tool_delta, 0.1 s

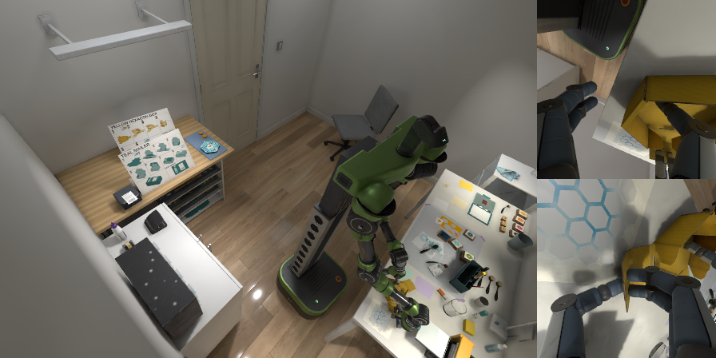R 875 1501 342, 9 86 50, 17 -51 84, 0, tips 0 -8 129, 12 8 130, -12 8 130. L 847 1489 518, -30 94 -15, 88 22 -42, 80, tips 0 49 145, 12 -48 147, -12 -48 147. Base. Camera 2278, 7 76 65, 100 -10 0

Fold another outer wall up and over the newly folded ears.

R500505503511500500500t500504497i500496498m500496498 L502500505502500499507t500507500i500500500m500500500 B500500500
